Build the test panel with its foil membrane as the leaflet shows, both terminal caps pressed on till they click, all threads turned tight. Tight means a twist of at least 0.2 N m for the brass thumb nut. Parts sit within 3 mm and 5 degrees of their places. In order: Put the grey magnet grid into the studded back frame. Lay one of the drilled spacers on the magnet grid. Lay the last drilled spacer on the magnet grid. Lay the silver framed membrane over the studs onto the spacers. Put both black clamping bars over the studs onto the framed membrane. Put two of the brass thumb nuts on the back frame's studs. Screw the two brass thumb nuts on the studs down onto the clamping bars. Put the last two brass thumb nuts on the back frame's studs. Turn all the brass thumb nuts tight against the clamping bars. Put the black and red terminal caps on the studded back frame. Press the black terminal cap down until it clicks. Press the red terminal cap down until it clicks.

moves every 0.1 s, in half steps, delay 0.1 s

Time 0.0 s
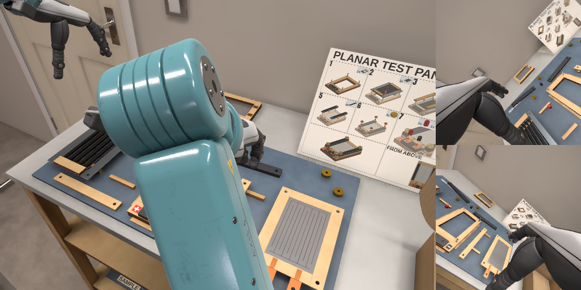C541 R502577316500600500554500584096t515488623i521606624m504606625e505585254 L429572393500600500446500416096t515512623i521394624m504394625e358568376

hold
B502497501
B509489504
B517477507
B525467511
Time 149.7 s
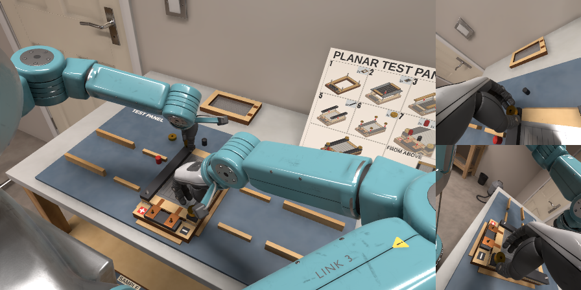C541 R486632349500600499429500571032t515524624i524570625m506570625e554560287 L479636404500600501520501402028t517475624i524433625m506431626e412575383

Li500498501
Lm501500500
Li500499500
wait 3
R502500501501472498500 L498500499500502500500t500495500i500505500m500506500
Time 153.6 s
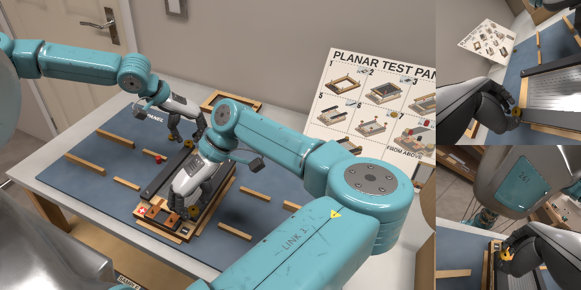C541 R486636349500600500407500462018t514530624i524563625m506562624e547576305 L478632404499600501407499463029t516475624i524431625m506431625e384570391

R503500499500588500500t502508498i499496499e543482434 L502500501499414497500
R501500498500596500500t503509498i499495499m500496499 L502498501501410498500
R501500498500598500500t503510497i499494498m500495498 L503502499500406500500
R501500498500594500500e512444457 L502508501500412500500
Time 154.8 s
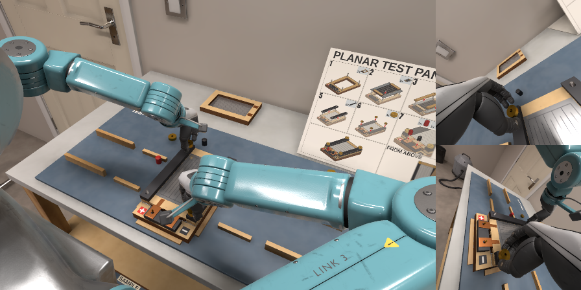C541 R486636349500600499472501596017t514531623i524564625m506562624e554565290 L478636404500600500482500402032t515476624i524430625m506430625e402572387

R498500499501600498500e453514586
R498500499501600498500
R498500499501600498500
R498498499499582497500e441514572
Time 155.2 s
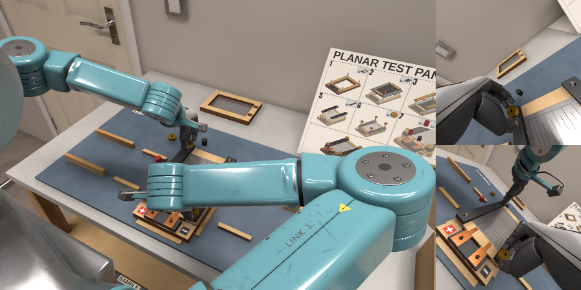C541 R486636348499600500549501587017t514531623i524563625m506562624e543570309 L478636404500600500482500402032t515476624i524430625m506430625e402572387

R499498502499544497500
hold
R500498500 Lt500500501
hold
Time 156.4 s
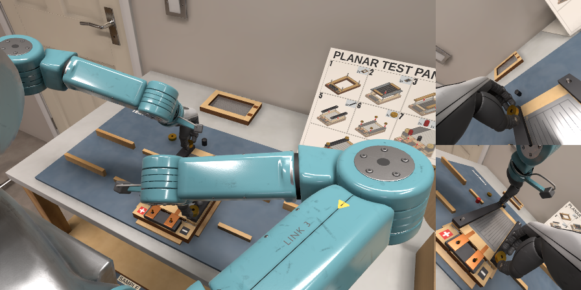C541 R486632349500600499530501595023t514528624i524567625m506565625e545567306 L478636404500600500470500405020t516472625i524437625m506437625e400572388

R500498500499412502500t501497500i500502500 L500500500500564500500t500483495m500508497
R502500501499412502500i500502500 L499500502500566500500t499482494i499507498m500508497
R502500501499416502500m500501500e520482450 L500500500498562499500t498480493i498509497m499509496
R499500502502444501500 L499500502498542499500t497479493m499510496
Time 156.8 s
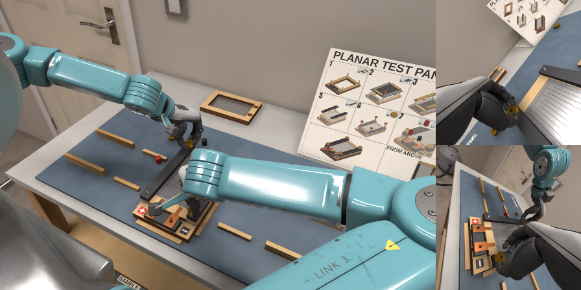C541 R486632348501600499468501595030t515524624i524570625m506569625e554565290 L478636404499600501432500427017t519470624i524438625m506439625e391571390

R501498503502476501500
Lt496482493i499508497m500508496
Lt496479492i499509497m500509496
hold
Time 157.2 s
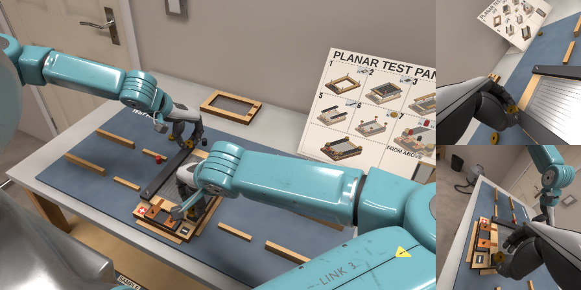C541 R486631349500600499451501587031t515524624i524570625m506570625e555563287 L478636404500600500423500436016t519469624i523438625m506439625e387572391

R498502499500488500500 Lt497488497i500505499m500505498
R498502499500462500500e496478500 Lt500499500i500501500m500501500
R502502501500442500500 Lt500501500i500499500m500499500
R502498505500434500500e499508506 L500500500t500501500i499498500m500498500
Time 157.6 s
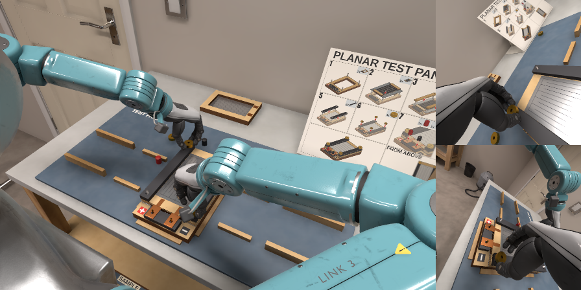C541 R486632348500600499433501574031t515524624i524570625m506570625e554560287 L478636404500600500423500436019t520471625i524437625m506438625e387572391

R500500504500430500500e507546510 Lt499501500i499498500m500498500
R500500500500426500500 L500498500t499502500i500497500m500497500
R498500499499418502500 L500490500t498506500i500494500m500493500
R497500501499410502500 L500480500t497507500i501495500m500493500
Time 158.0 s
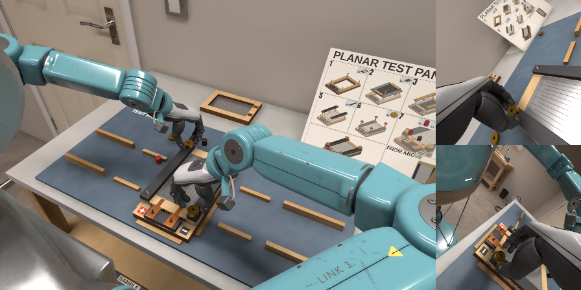C541 R486632349501600499405501530031t515524624i524570625m506570625e554569291 L478635404500600500423500436026t519474625i523433625m506434625e387572391

R497500501499406502500 L500470500t497504500m501495500e499476497
R498500499502406501500 L500462500t498501500
R498504499502406501500e456512568 L501464498i500499500
R498512499500410500500 L499476497
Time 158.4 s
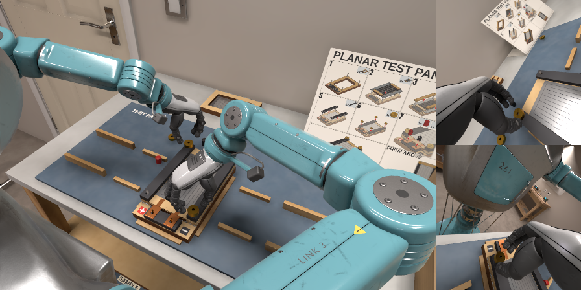C541 R486632349499600499407499464031t515524624i524570625m506570625e547575304 L478628404500600500423500436034t516478625i524429625m507429625e387567390

R500520500500428500500 L500488500
R500524500501452498500 Lt499500500
R501516498501476498500
R500506500
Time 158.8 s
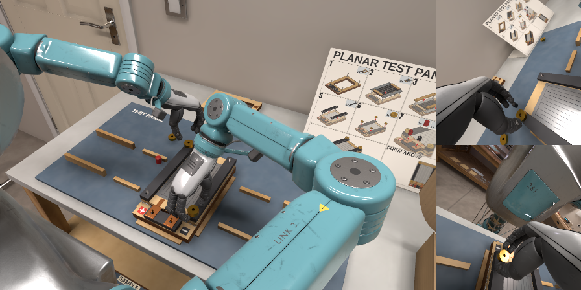C541 R486635349500600499426499432031t515524624i524570625m506570625e541578312 L478626404500600500423500436034t515478625i524429625m507429625e387566390

R500502500
hold
Ri500501500
R500500500500502500500t500505500i500495500m500495500
R502500501t500509500i500490500m500490500
R502500501500506500500t500502500i500499500m500499500
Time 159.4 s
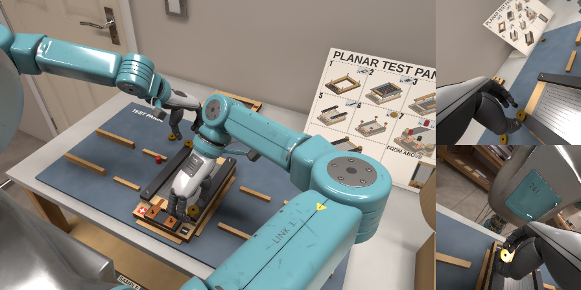C541 R486636349500600499427499432026t515526624i524568625m506567625e541578312 L478627404500600500423500436034t515478625i524429625m507429625e387566390

R502500501500510500500t500507498i499498499m500498499
R500500500500518500500t501511497i499497499m500497498e510492487
R500500500500530500500t501511497m500495498
R500500500500552500500i500496499
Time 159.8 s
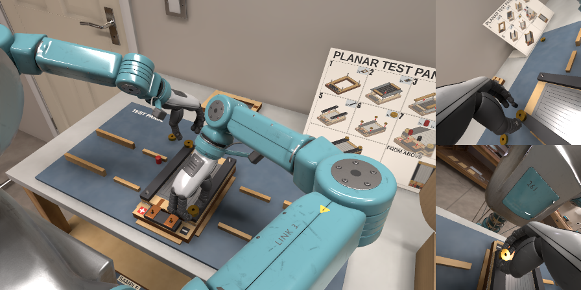C541 R486636349500600499421500439019t515531623i523565625m506565624e543577310 L478626404500600500423500436034t515478625i524429625m507429625e387566390

R500500500500576500500t501506499i500498499m500497499e542494444
R500500500500592500500
R500500500500598500500e542478431
R500500500500598500500
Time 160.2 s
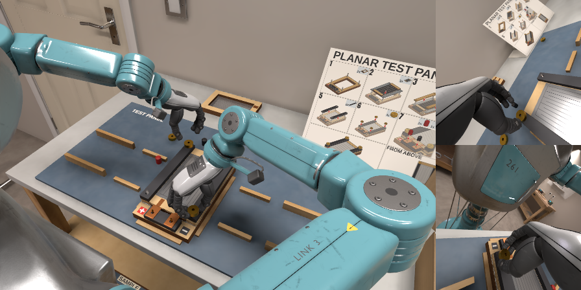C541 R486636349500600499402500482019t515531624i524565624m507565624e549576301 L478627404500600500423500436034t515478625i524429625m507429625e387566390

R500500500500598500500t501508498i499497500m499496499e524454445
R500500500502590501500t501509498i499496500m499495499
R500498500502578501500t501510497i499495499e501446478
R500500500499570502500
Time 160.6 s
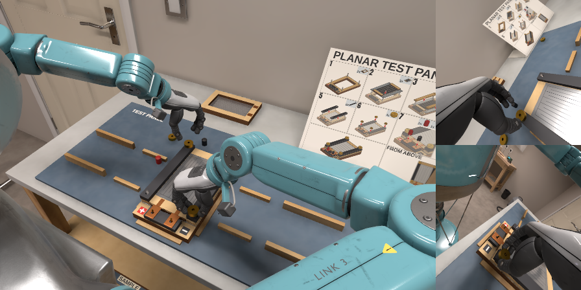C541 R486636349501600500416501554018t515531624i524565625m506564625e555565289 L478627404500600500423500436034t515478625i524429625m507429625e387566390

R500500500497568501500t502511497i499494498m500495498
R500500500500570500500
R500500500500574500500
R499500502500584500500e493524530
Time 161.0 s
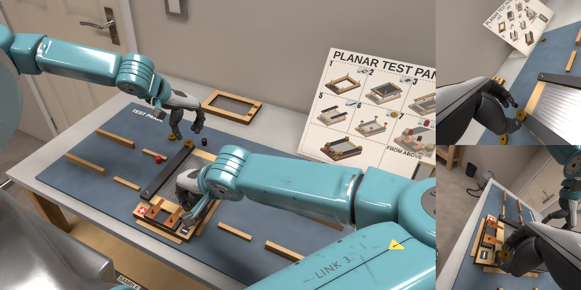C541 R486636348501600499451501587017t514532624i524564625m506564625e555565289 L478627404500600500423500436034t515478625i524429625m507429625e387566390

R499500502500594500500
R499500502503600499500
R499500502503600499500e450514587
R501500503500600500500
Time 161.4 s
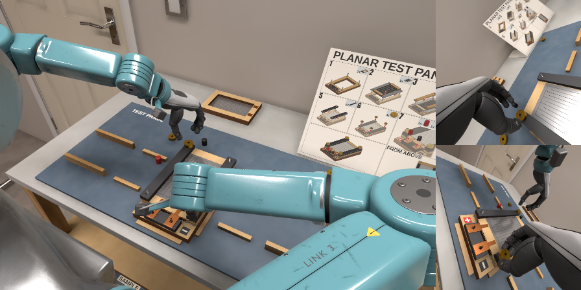C541 R486636348500600499507501600017t515532624i524564625m506563624e551569298 L478626404500600500423500436034t515478625i524429625m507429625e387566390

R501500503500596500500e435512583
R501500503499564497500
R501500503499526497500
R502500501
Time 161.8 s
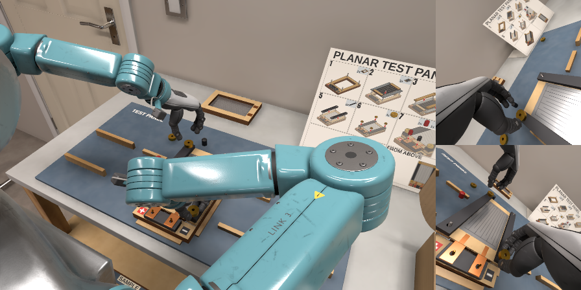C541 R486636348500600500564500577017t514531624i524564625m506563624e539572314 L478627404500600500423500436034t515478625i524429625m507429625e387566390

R502500501500502500500
hold
hold
R502498501498498499500t502507498i499497499m500498499
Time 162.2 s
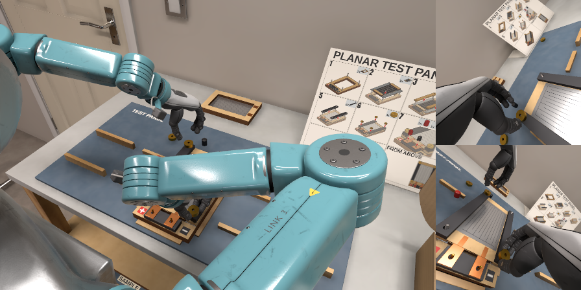C541 R486636348500600500565500576017t514531624i524564625m506563624e539572314 L478626404500600500423500436034t515478625i524429625m507429625e387566390

R502496501498492499500t500501500i500499500m500499500
R502486501500470500500t500499500i500501500m500501500
R502478501500446500500t500499500i500502500m500502500
R502478501499422502500t500499500i500503500m500502500
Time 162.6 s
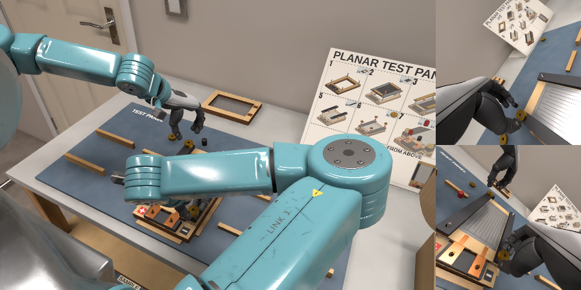C541 R486634349500600499553500585020t514529624i524565625m506564625e543569309 L478627404500600500423500436034t515478625i524429625m507429625e387566390

R500488500499406502500t500496500i500504500m500504500e563482408 L500500500
R503494499499400502500t501495500m500504500e556486404
R501498498499400502500i500502500m501504500
R500500500501406503500t501497500i500502500e526486437
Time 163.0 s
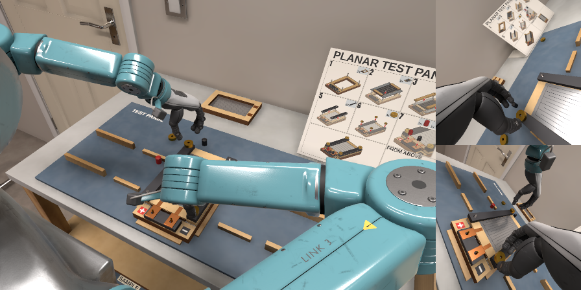C541 R486632349501600499499501600027t514526624i524568625m506568624e552567295 L478627404500600500423500436034t515478625i524429625m507429625e387566390

R499500502501414503500i500501501m500502501e509470465
R499500502499422502500m500501501
R501498503500426500500
R501498503502430501500
